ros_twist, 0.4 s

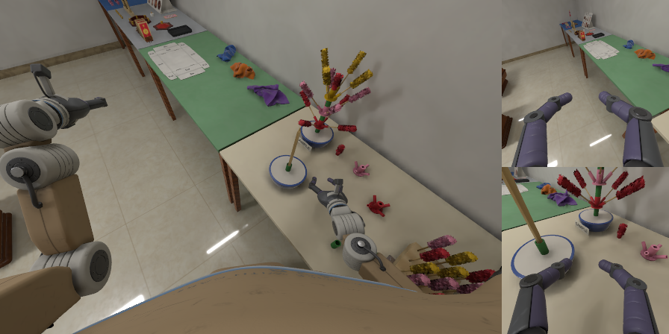R 423 -324 120, 88 -14 -45, -17 -99 -2, 41, tips 0 -29 146, 0 29 147. L 564 379 433, 88 17 -44, 15 -98 -10, 41, tips 0 29 146, 0 -28 147. Base. Head -7 55. Camera 85 -8 754, 56 -7 -82, -11 -99 0

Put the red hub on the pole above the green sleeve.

right_twist: {linear: {x: -0.119, y: -0.197, z: -0.024}, angular: {x: 0.02, y: 0.09, z: -0.67}}
right_gripper: {position: 0.041}
right_thumb: {thumb_x: 0.000, thumb_y: 0.000, thumb_z: 0.000}
right_index: {index_x: 0.000, index_y: 0.000, index_z: 0.000}
left_twist: {linear: {x: 0.001, y: 0.000, z: 0.000}, angular: {x: 0.00, y: 0.00, z: 0.00}}
left_gripper: {position: 0.041}
left_thumb: {thumb_x: 0.000, thumb_y: 0.000, thumb_z: 0.000}
left_index: {index_x: 0.000, index_y: 0.000, index_z: 0.000}
cmd_vel: {linear: {x: 0.000, y: 0.000}, angular: {z: 0.000}}
head: {pan: 0.00, tilt: 0.00}
